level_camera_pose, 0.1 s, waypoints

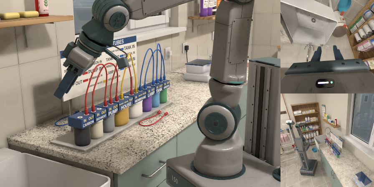R -193 233 899, -56 82 8, -12 1 -99, 40. Base. Camera 1523, -1 26 96, 100 2 0
R452558475444582508488501401040 B500500500

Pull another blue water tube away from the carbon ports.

R452558475444582508489502401040 B507500499
